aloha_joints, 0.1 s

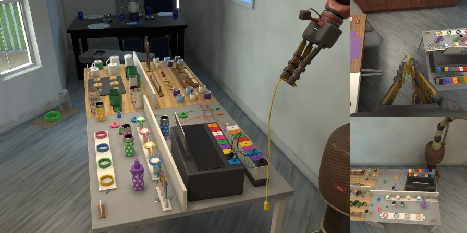R joints -5 5 22 49 -15 78 -150, 712 -13 719, 45 -23 -86, -43 -90 1, 11. Torso joints 288. Base. Camera 1572 553 1102, -53 -71 -47, -80 61 -1
[-0.083, 0.091, 0.386, 0.849, -0.270, 1.355, -2.618, 0.09, 0.288, 0.000, 0.000, 0.000]

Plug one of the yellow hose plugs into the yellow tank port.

[-0.082, 0.093, 0.386, 0.848, -0.270, 1.355, -2.618, 0.00, 0.288, -0.016, -0.042, 0.002]
